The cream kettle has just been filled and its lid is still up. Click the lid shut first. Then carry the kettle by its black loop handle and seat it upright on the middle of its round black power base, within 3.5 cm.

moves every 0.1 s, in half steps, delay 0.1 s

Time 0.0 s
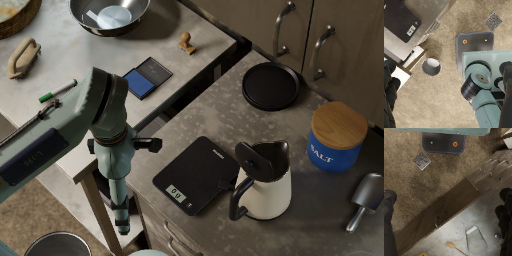C556 R475766320500600500499500600152t500408677i515590678m485590678e426726252 L455753391500600500501500400152t500592677i515409678m485409678e385724354

hold
L506506505496492502500t500496500i500504500m500504500
L515518514490482507500t500493500i500508500m500508500
L521528521484474511500t500490500i500510500m500510500
L525532524481470511500t500490500i500510500m500510500
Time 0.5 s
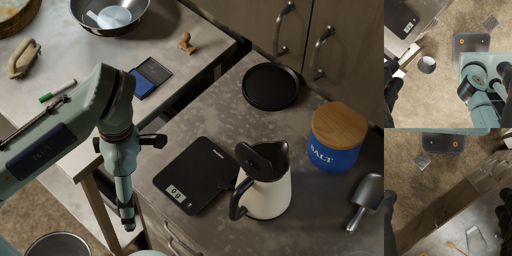C556 R475766320500600500499500600152t500408677i515590678m485590678e426726252 L457755393497600495509495401147t500586677i515416678m485416678e388723356

L524530521481468511500t500491500i500510500m500510500
L523528523483468509500t500493500i500510500m500510500
L525530524483468509500t500494500i500510500m500510500
L525532524480468510500t500494500i500510500m500510500
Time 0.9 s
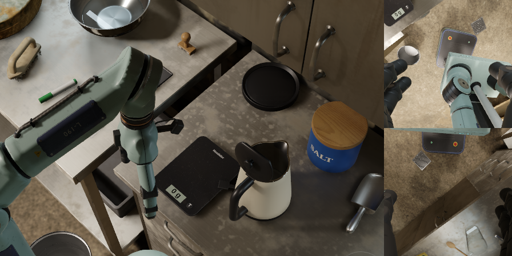C556 R475766320500600500499500600152t500408677i515590678m485590678e426726252 L463763398492597479535483408121t500574677i515431678m485431678e398723367

L523530523480468510500t500493500i500511500m500511500
L523530523483468509500t500493500i500511500m500511500
L523530523483468509500t500492500i500511500m500511500
L523532523481468511500t500492500i500511500m500511500
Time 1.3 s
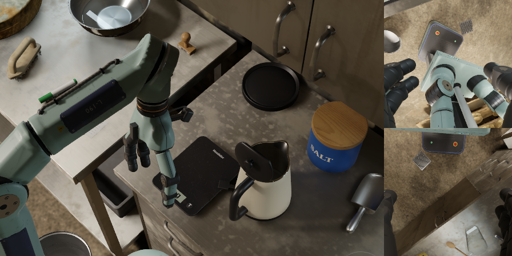C556 R475766320500600500499500600152t500408677i515590678m485590678e426726252 L468769402491593463557475422098t500565677i515444678m485444678e403724378

L523532523481470511500t500491500i500505500m500505500
L523532523483470509500t500491500i500505500m500505500
L523530523483468509500t500491500
L521530521483468509500t500503500i500501500m500501500
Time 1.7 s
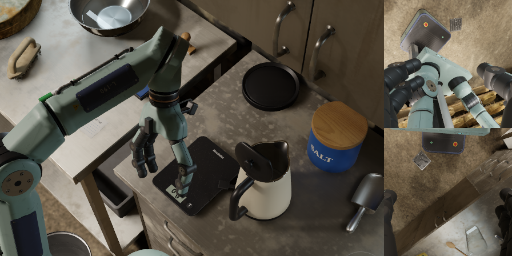C556 R475766320500600500499500600152t500408677i515590678m485590678e426726252 L472776407494586450575471441080t500554677i515451678m485451678e406727390

L523530523483468509500t500494499i500508499m500508499
L523530523481468511500t500499500i500501500m500501500
L521532521481468511500t500496500
L521532521483468509500t500497500i500501500m500501500
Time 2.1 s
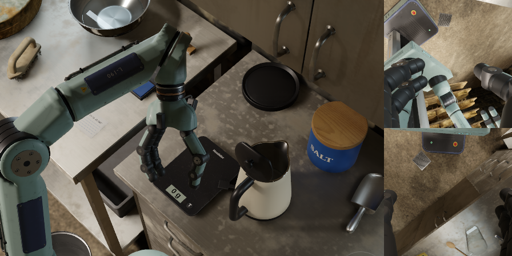C556 R475766320500600500499500600152t500408677i515590678m485590678e426726252 L477782411500578438589472464075t500552677i515454678m485454678e407732401

L521532521483468509500i500499500m500499500
L521530521483468509500
L521532521483468509500i500498500m500498500
L521532521483468509500
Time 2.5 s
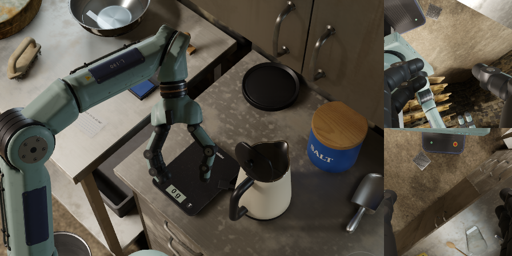C556 R475766320500600500499500600152t500408677i515590678m485590678e426726252 L482788415508571430596475486073t500549677i515454678m485454678e407734407

L521530521481468511500e494518531
L521530521481466511500e493516530
L521530521483466509500
L520532520483468509500
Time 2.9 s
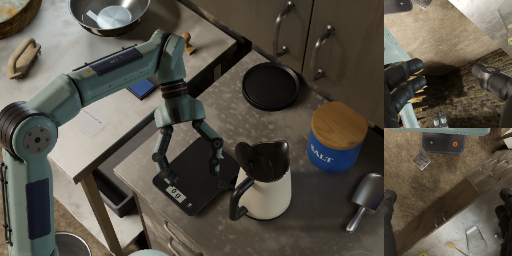C556 R475766320500600500499500600152t500408677i515590678m485590678e426726252 L487794420520562424598483512074t500549677i515453678m485453678e407738414

L520532520483468509500
L521532521481468511500
L520530520481468511500
L519528517484470511500
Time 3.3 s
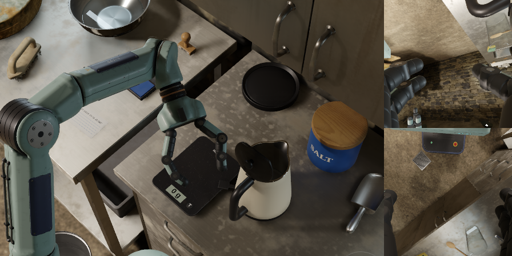C556 R475766320500600500499500600152t500408677i515590678m485590678e426726252 L491801424533554422593494535074t500549677i515453678m485453678e406741418

L513520513490478507500
hold
L502502501
hold
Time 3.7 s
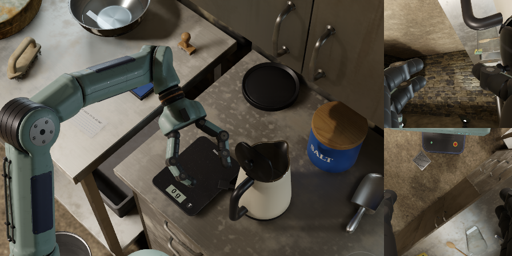C556 R475766320500600500499500600152t500408677i515590678m485590678e426726252 L494804426541550424588500547074t500549677i515453678m485453678e406742419

hold
L520494513
L539492528
L552492540500502500500
L556494545
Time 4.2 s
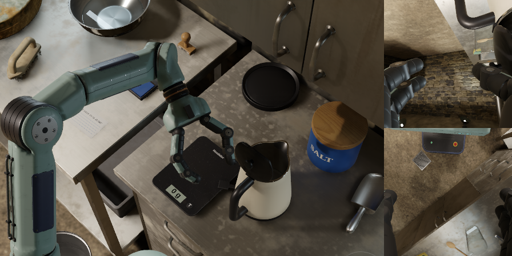C556 R475766320500600500499500600152t500408677i515590678m485590678e426726252 L499803430540550424588500547074t500549677i515453678m485453678e409748426

L558500549
L560510553
L556526555e547574554
L551536552
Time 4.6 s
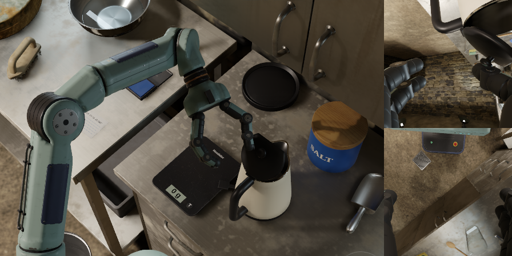C556 R475766320500600500499500600152t500408677i515590678m485590678e426726252 L511804441539550423589500546074t500549677i515453678m485453678e419762437

L541544542
L531546529
L516544515
L505536506
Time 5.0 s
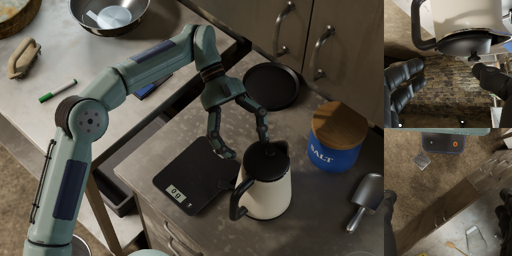C556 R475766320500600500499500600152t500408677i515590678m485590678e426726252 L519812448539550423589501546074t500549677i515453678m485453678e425771442

L499528502
L498524499
L500524500500500500500
L500524500
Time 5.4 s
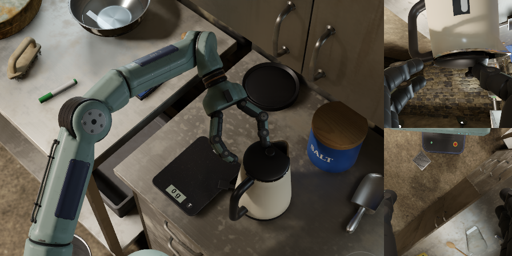C556 R475766320500600500499500600152t500408677i515590678m485590678e426726252 L519819449540550423589499546074t500549677i515453678m485453678e426774444

L500524500
hold
hold
hold
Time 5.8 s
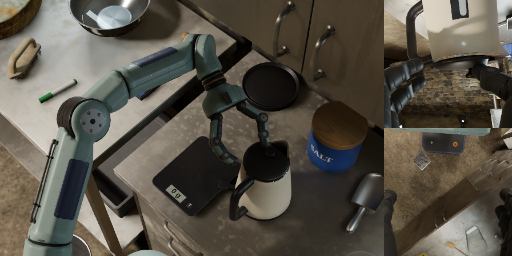C556 R475766320500600500499500600152t500408677i515590678m485590678e426726252 L519820449541549423589497546073t500549676i515453678m485453678e425774444

L486492505
L472472507499500504500
L453460499501496496500e447458487
L438466485503492482500e420436476
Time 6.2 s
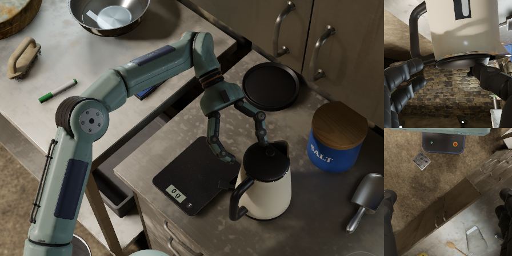C556 R475767320500600500499500600152t500408677i515590678m485590678e426726252 L517818450541550423589498546074t500549677i515453678m485453678e423772443

L436486479505490476500e414428464
L441506475505490474500
L446520471506488472500
L447528470506488469500
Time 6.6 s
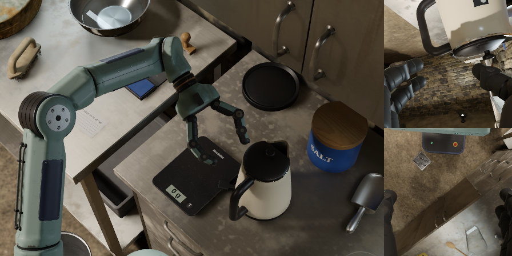C556 R475766320500600500499500600152t500408677i515590678m485590678e426726253 L505814446553545428584483552074t500549677i515453678m485453678e407758437

L451538465507488468500
L460550464507488468500
L474566462506488469500
L486582459506488469500e464528528
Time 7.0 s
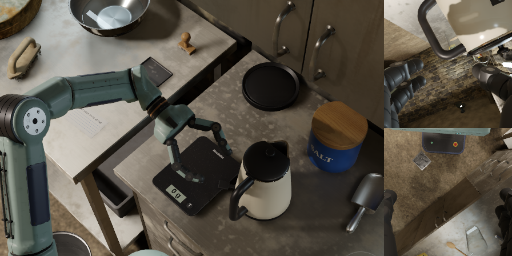C556 R475766320500600500499500600152t500408677i515590678m485590678e426726252 L495824438571533437570460559074t500549677i515453678m485453678e395750429

L495584461506490472500e463546542
L498574466505490476500
L500548477504494485500
L499522489
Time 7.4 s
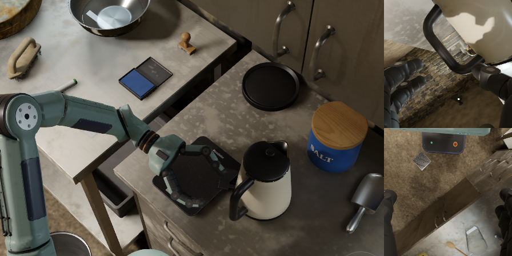C556 R475766320500600500499500600152t500408677i515590678m485590678e426726252 L494839431581520444556445562074t500549677i515453678m485453678e389760438

L500504497503500500500
hold
hold
L517506488
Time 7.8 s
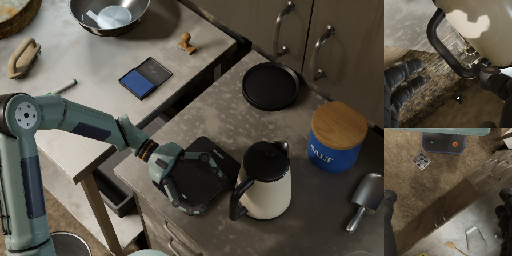C556 R475766320500600500499500600152t500408677i515590678m485590678e426726252 L494841430581519445555443561074t500549677i515453678m485453678e389760438

L534510476
L543512470
L543512470500498500500
L539510472505500496500
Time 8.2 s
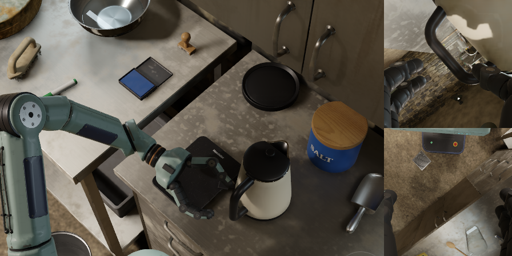C556 R475766320500600500499500600152t500408677i515590678m485590678e426726252 L501843426581519444555444561074t500549677i515453678m485453678e393762440

L532506474510502493500
L525502481514502491500e501512508
L517500488516502489500e497510508
L506500495510502493500
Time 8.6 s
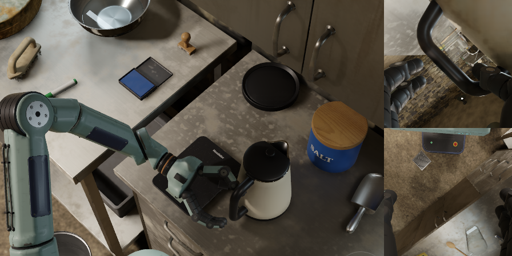C556 R475766320500600500499500600152t500408677i515590678m485590678e426726252 L508844421581519445553436556074t500549677i515453678m485453678e394765442

hold
hold
hold
Lt500498500i500502500m500502500
Lt500495500i500505500m500505500
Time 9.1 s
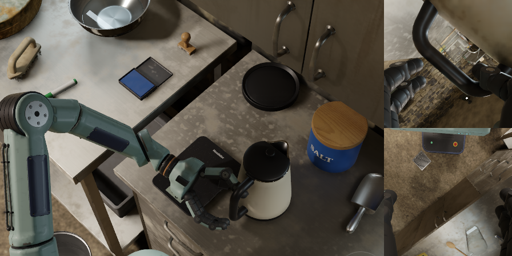C556 R475766320500600500499500600152t500408677i515590678m485590678e426726252 L508844421581519445552433554074t500549677i515453678m485453678e394765442

Lt500495500
Lt500495500i500505500m500505500
Lt500495500i500505500m500505500
Lt500495500i500505500m500505500
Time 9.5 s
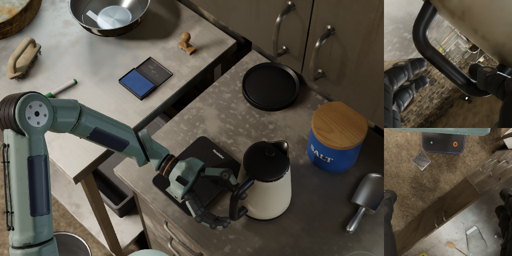C556 R475766320500600500499500600152t500408677i515590678m485590678e426726252 L508844421581519445552433554061t500542677i515459678m485459678e394765442

Lt500495500i500505500m500505500
Lt500495500i500505500m500505500
Lt500500499i500505500m500505500
Lt500501500i500500499m500505500
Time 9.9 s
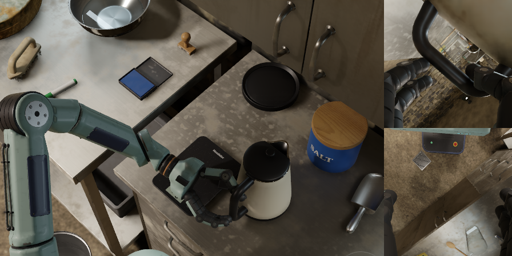C556 R475766320500600500499500600152t500408677i515590678m485590678e426726252 L508844421581519445552434554053t500539677i515463678m485464678e394765442

Lm500505500
Lm500505500
Lm500505500
Li500499501m500505500
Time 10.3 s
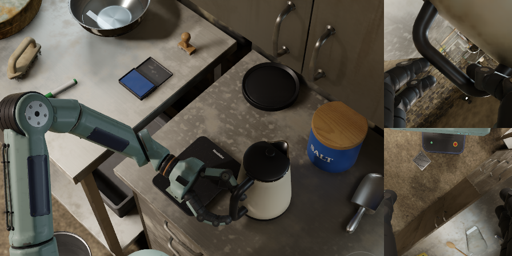C556 R475766320500600500499500600152t500408677i515590678m485590678e426726252 L508844421581519445552434554051t500540677i515462677m485471678e394765442

Lm500505500
Lm500505500
Lm500505500
Lm500505500
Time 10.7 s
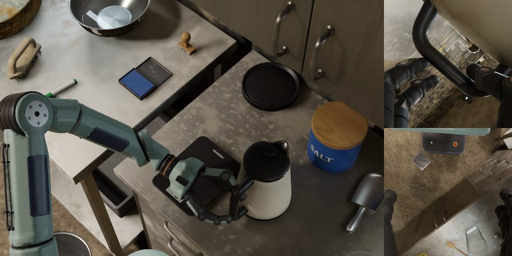C556 R475766320500600500499500600152t500408677i515590678m485590678e426726252 L508844421581519445552433554049t500540677i515461678m485477678e394765442

Lm500505500
Lm500505500
Lm500505500
Lm500505500
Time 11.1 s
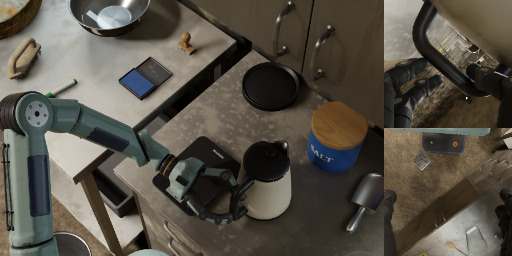C556 R475766320500600500499500600152t500408677i515590678m485590678e426726252 L508844421581519445552433554046t500540677i515461678m485483678e394765442

Lm500505500
Lm500505500
Lm500505500
Lm500506500
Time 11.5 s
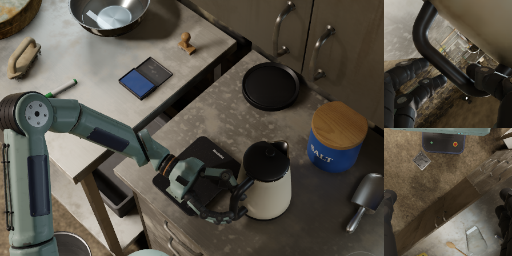C556 R475766320500600500499500600152t500408677i515590678m485590678e426726252 L508844421581519445552433554043t500540677i515461678m485489678e394765442

Lt500494499i500505499m500504498
Lt500482496i500514497m500510495
Lt500473491i500521494m500516491
L500500500t500472490i500522494m500516491
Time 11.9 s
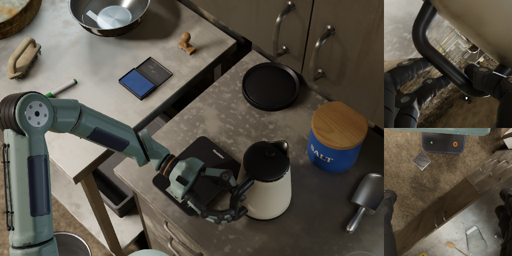C556 R475766320500600500499500600152t500408677i515590678m485590678e426726252 L508844421581519445552434554034t500536676i515464678m485495676e394765442

Lt500473490i500522494
Lt500472490i500524494m500517492
L498498499i500523494
L498486499t500473491
